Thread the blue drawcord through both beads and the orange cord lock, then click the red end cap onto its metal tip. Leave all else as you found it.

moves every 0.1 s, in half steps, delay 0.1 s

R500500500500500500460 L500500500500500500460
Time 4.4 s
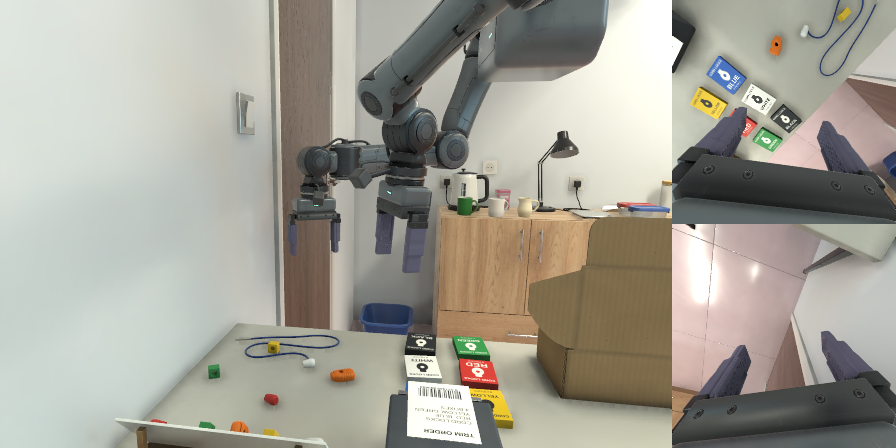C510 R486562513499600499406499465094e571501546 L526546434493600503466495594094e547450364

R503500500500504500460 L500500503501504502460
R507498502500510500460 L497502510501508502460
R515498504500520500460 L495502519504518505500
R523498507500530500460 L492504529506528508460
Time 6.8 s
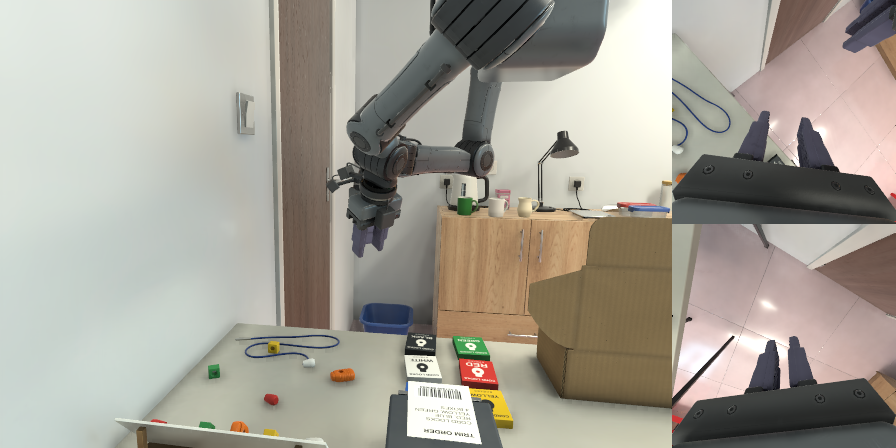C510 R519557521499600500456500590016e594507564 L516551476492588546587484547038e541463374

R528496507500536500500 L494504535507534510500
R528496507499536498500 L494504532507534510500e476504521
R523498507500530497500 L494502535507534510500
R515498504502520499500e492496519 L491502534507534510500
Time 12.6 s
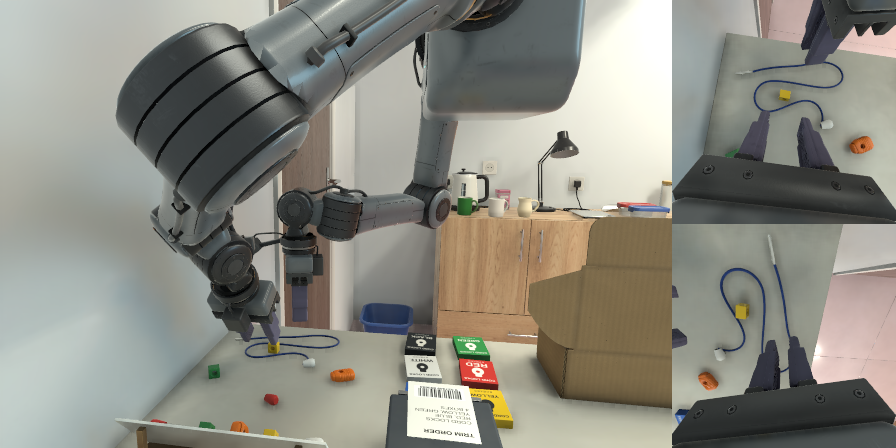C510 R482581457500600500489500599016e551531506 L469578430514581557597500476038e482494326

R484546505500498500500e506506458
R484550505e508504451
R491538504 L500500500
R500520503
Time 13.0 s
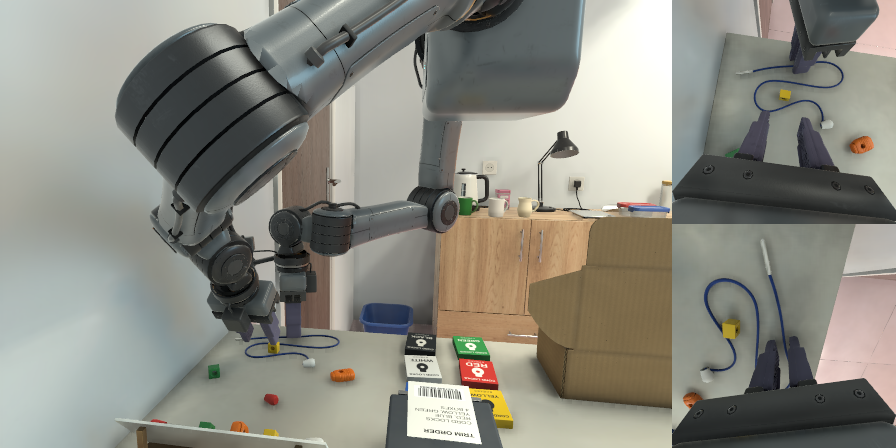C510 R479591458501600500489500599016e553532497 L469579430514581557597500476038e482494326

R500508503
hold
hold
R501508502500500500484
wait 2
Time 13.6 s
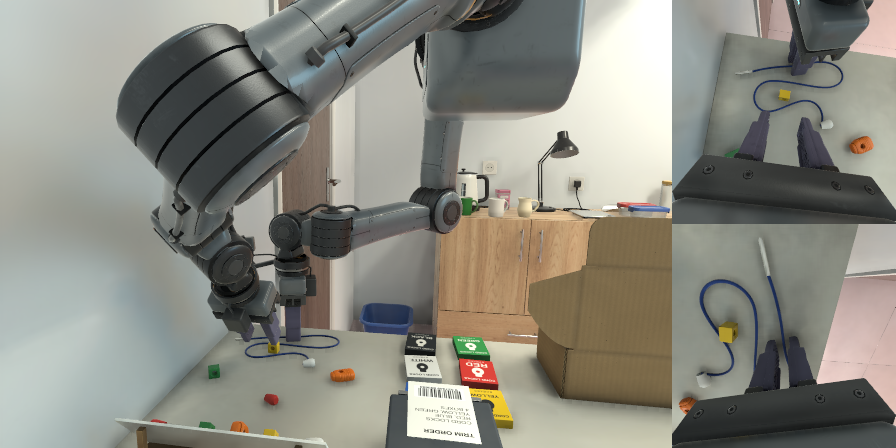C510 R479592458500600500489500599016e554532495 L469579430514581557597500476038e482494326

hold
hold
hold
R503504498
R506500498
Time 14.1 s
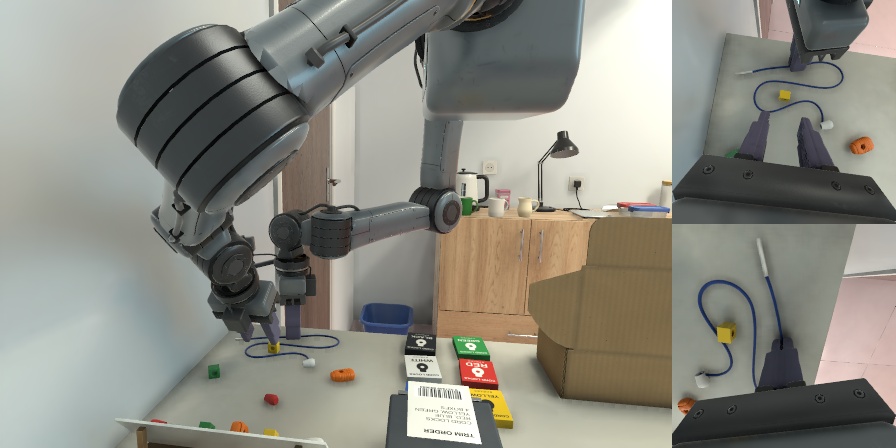C510 R479592459500600500489500599002e554532495 L469579431514581557597500476038e482494326

R520496500
R537496502
R545498506
R548500507
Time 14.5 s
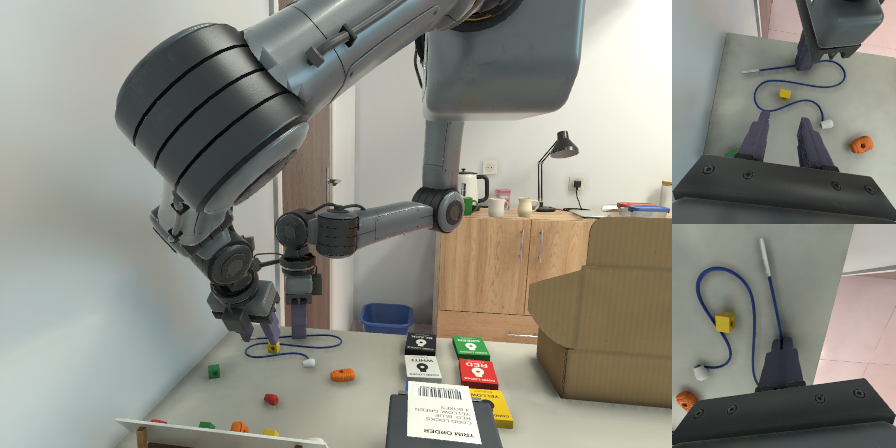C510 R483592459500600500489500599002e557532498 L469579430514581557597500476038e482494326

R549500505
R549500505
R542500506
R528500504e508496517
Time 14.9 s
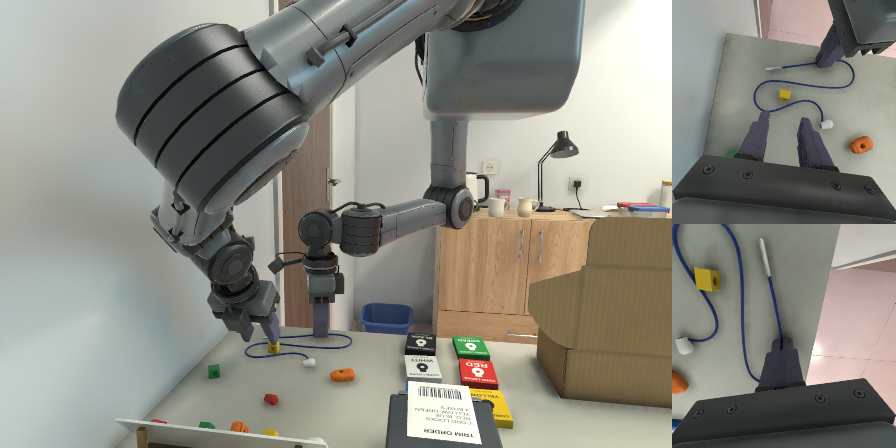C510 R494591460500600500489500599002e564531504 L469579430514581557597500476038e482494326

R514500502
hold
R502502499
hold
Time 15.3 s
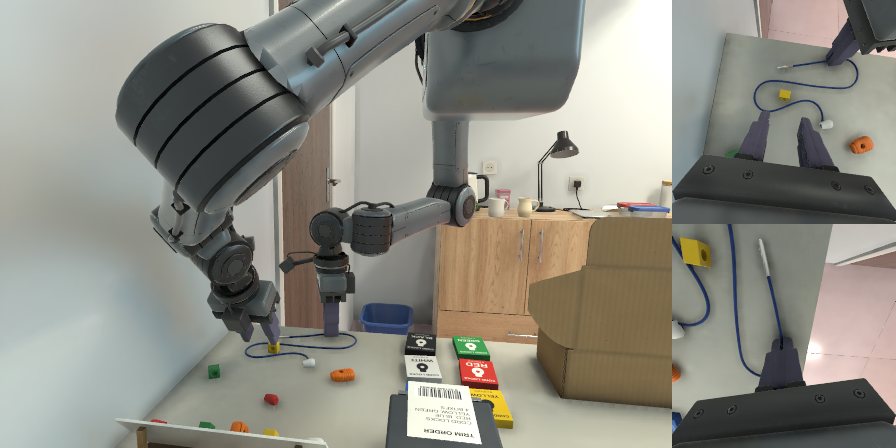C510 R498591461500600500489500599002e566531506 L469579430514581557597500476038e482494326

hold
hold
R500500500500500500514
hold
hold
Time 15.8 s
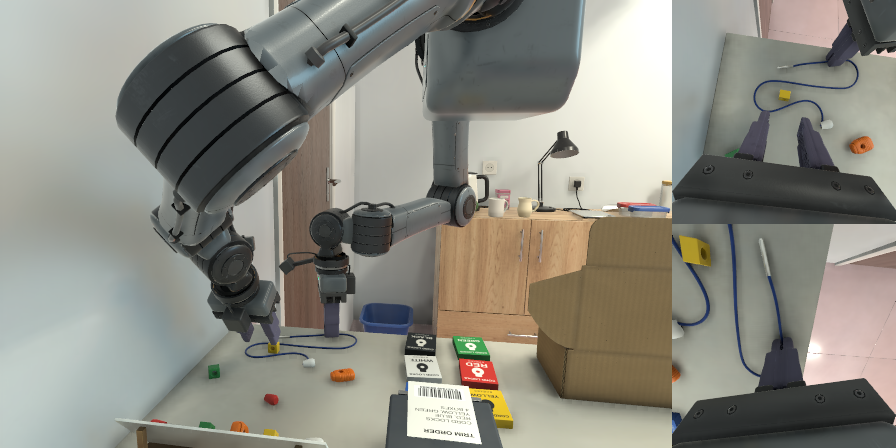C510 R498592461500600500489500599002e566531506 L469579430514581557597500476038e482494326

hold
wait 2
R496500501
R490498500
R478498497
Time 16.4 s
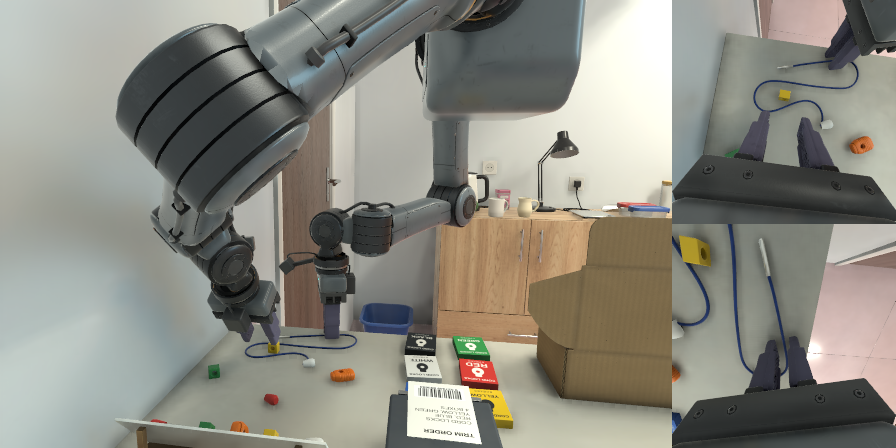C510 R498592461500600500489500599016e566531506 L469579430514581557597500476038e482494326

R464498495
R455498494
R454498495
R454498495
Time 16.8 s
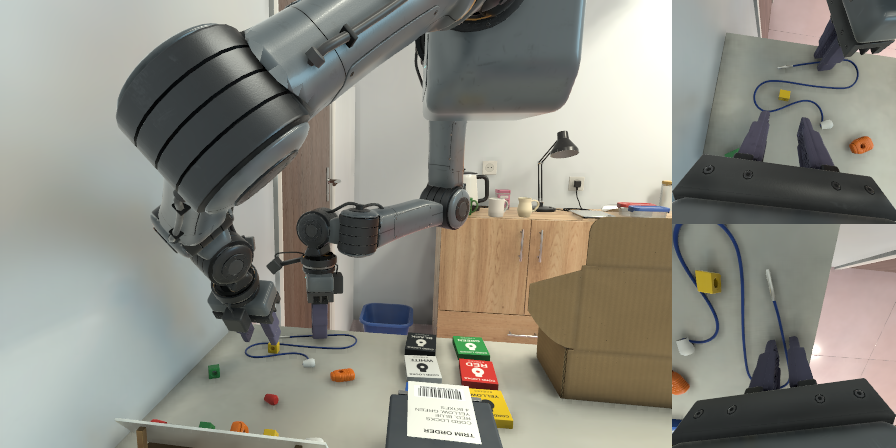C510 R491591460500600500489500599016e561532502 L469579430514581557597500476038e482494326

R454496495
R462496496
R473498498
R486500498
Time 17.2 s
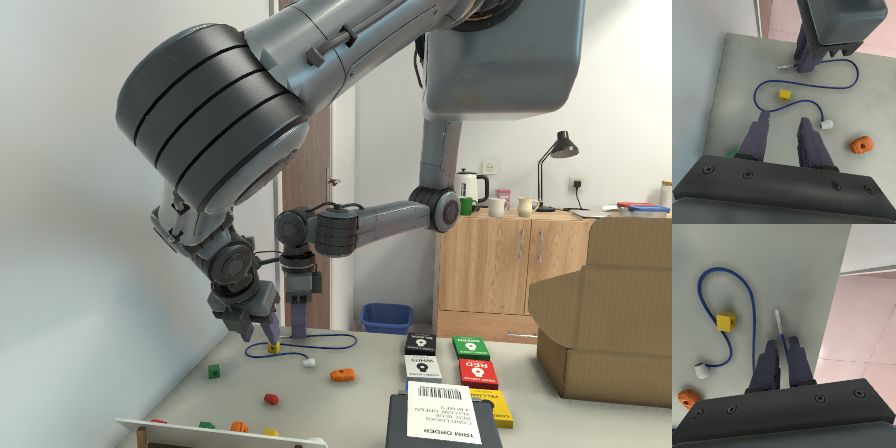C510 R481591459500600500489500599016e554532498 L469579430514581557597500476038e482494326

R494500499
hold
hold
hold
hold
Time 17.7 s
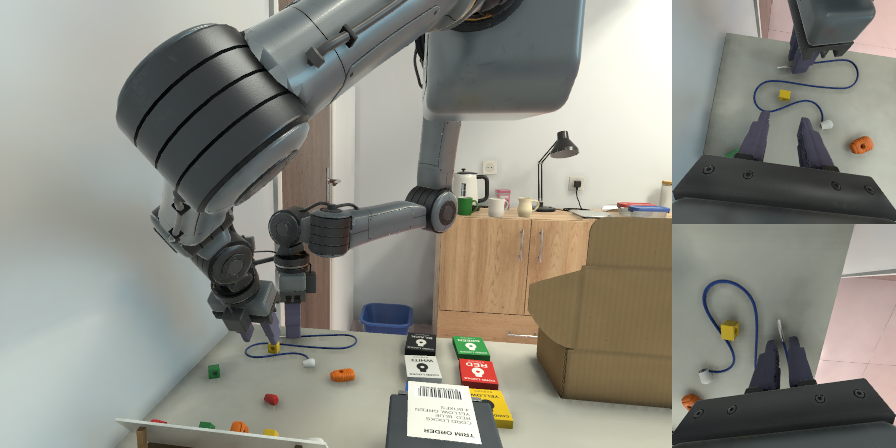C510 R479590459500600500489500599016e552532496 L469579430514581557597500476038e482494326

R500504500
R500508500
R500508500
R500508500
R500504500501500502500
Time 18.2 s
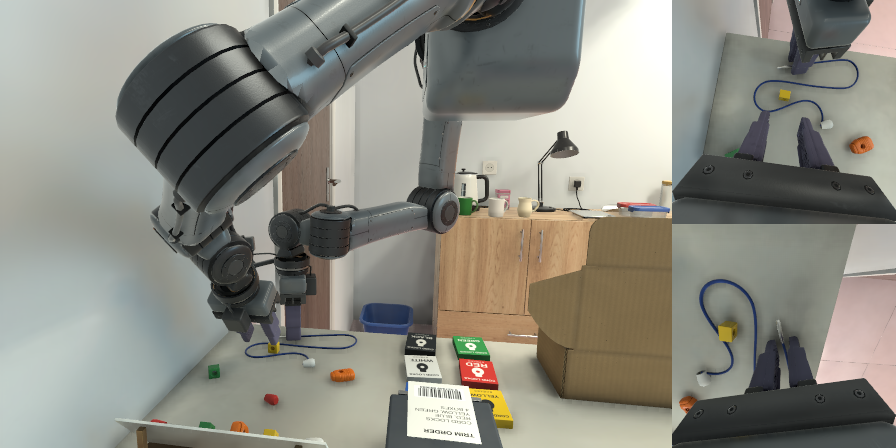C510 R479592459500600500489500599016e553532495 L469579430514581557597500476038e482494326

hold
hold
R500504500500500500484
hold
hold
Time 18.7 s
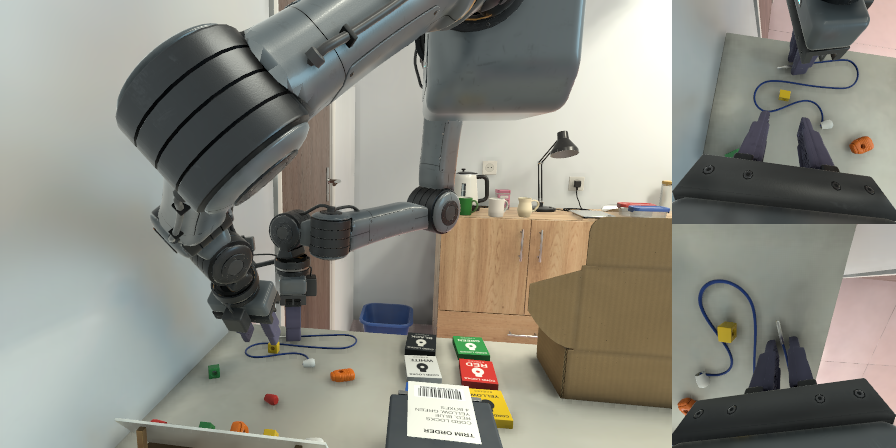C510 R479592459500600500489500599016e553532495 L469579430514581557597500476038e482494326

hold
hold
hold
R500500500
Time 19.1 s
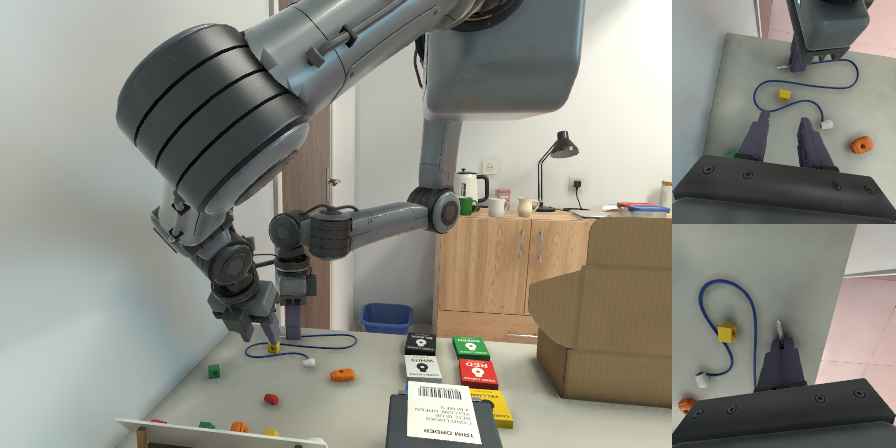C510 R479592459500600500489500599004e553532495 L469579430514581557597500476038e482494326

R500490500
R500480497501498502500
R502472496501490512500
R508472491502484523500
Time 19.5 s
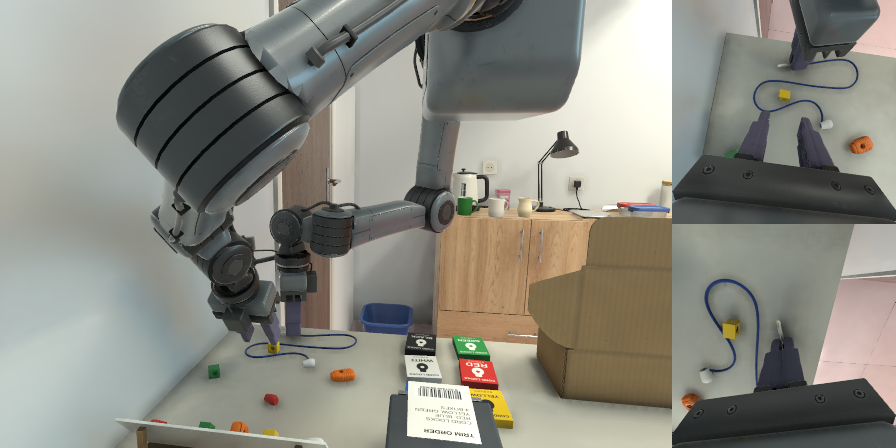C510 R479589458498600501487499599004e552532498 L469579430514581557597500476038e482494326

R515480486505480529500
R514488485504478532500e540498517 L501500502
R511490484504478532500e554498502 L502492509
R512492483505478529500e559496505 L503484518
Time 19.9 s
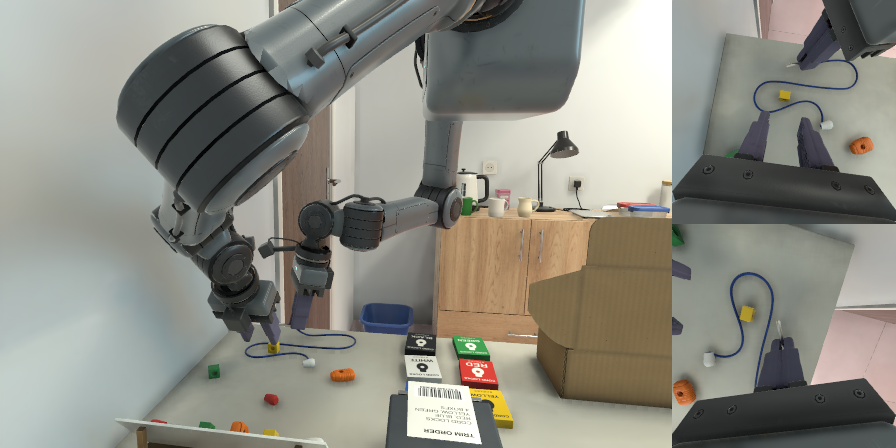C510 R481585456476597501473492596004e558532505 L469578431514581557597500477038e482494326

R512492486506478531500e558492517 L508494537
R510490487504478532500e554490525 L510508550
R514488485504478532500e546488531 L510518543
R512488483504478532500e535486536 L505520524
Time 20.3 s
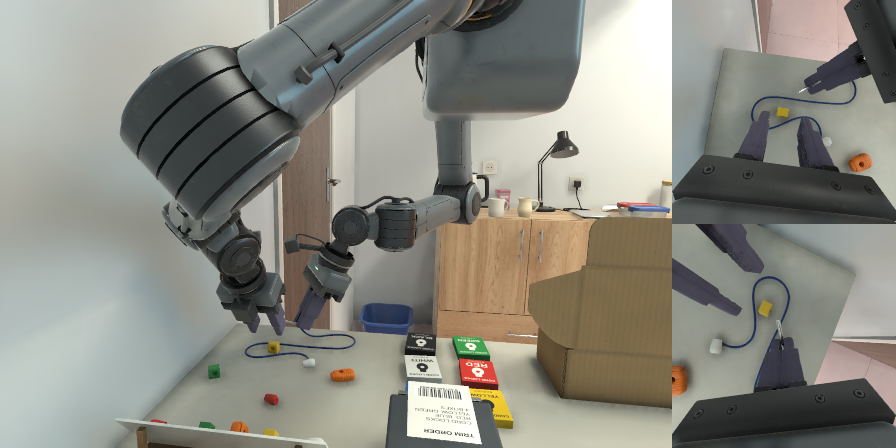C510 R484583452454589499461480590004e570530508 L471578439514581557597500476038e480496331

R513488480504478532500 L502514509
R513488480503478530500
R514488482503478530500
R512488483504478532500
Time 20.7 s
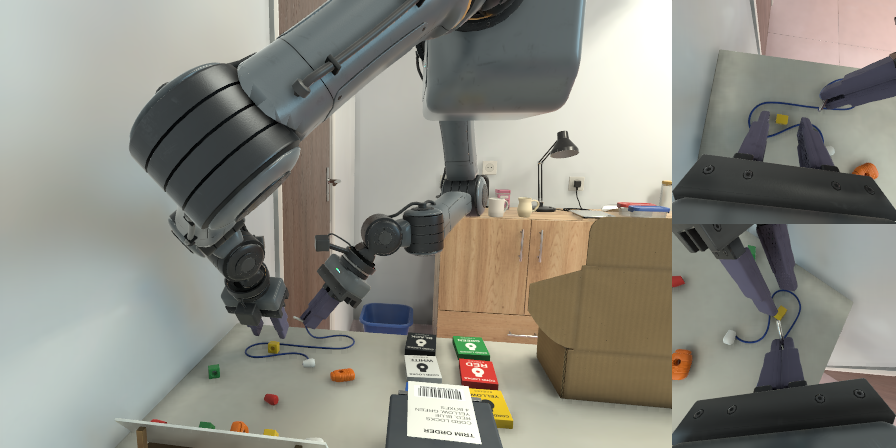C510 R487580448435575492452467581004e576527515 L471581441514581557597500476038e480498334

R512488483504478532500
R514486482504476532500
R517486482504478532500e499488531
R515488484505480529500
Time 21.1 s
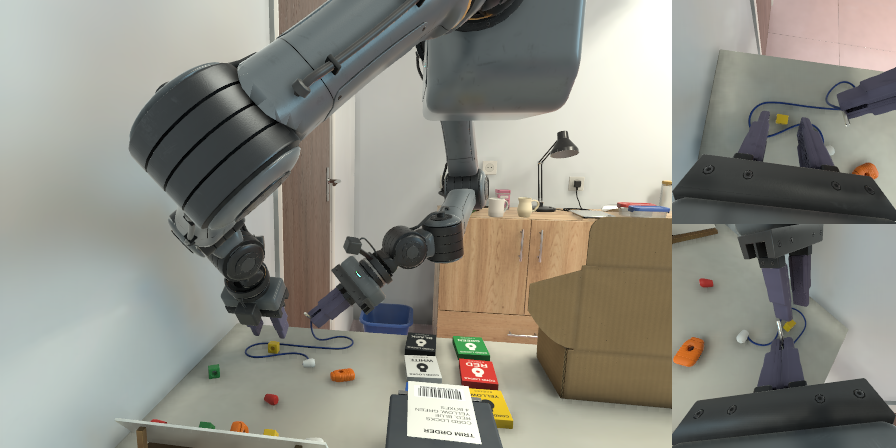C510 R489578445422560483449454573004e579524522 L471580441514581557597500476038e480498334

R510490487504484522500
R507494490501488514500
R504498495500494507500
hold
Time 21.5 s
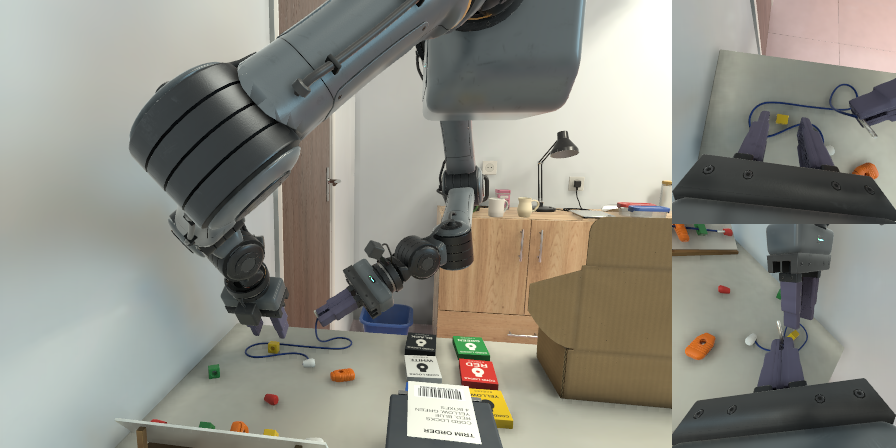C510 R492575442415547474449444565004e578523526 L471580441514581557597500476038e480498334

hold
L501506502
L501516504501500502500
L502528509
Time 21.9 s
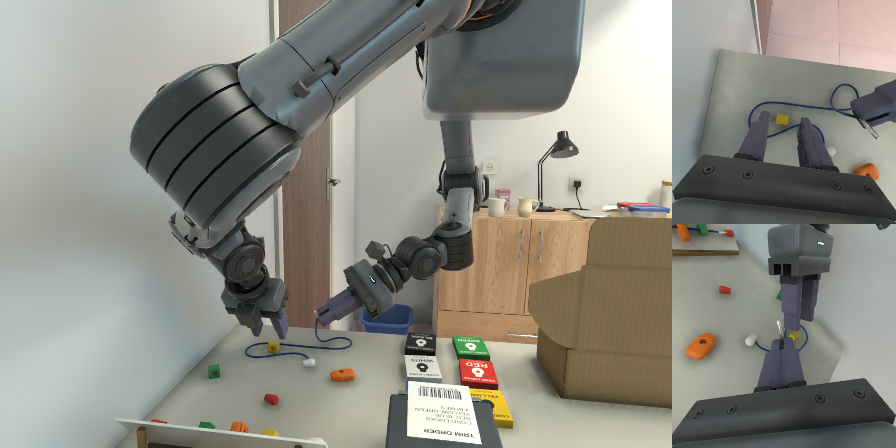C510 R492575442415546474449443565004e578523526 L471581441514581557597500477038e480498334

L503536510
L502530509500498500500
L502520506
L500510503
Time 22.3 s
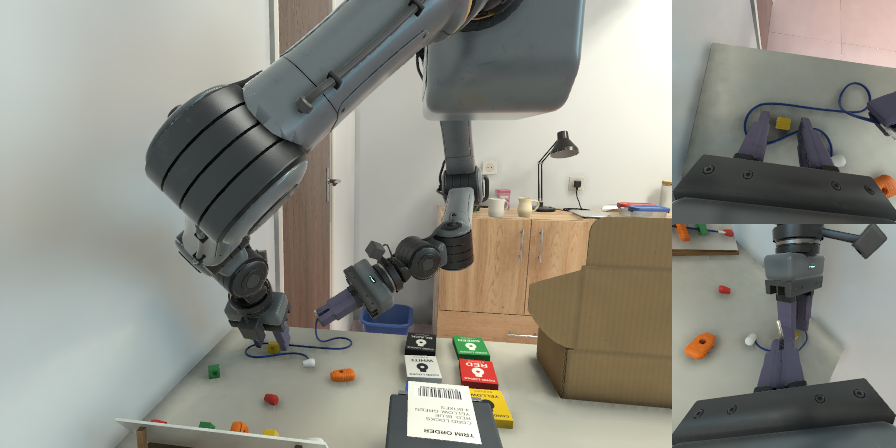C510 R492575442415546474449443565004e578523526 L472588443513581557597500477038e481501337

hold
hold
hold
L500500500500500500461
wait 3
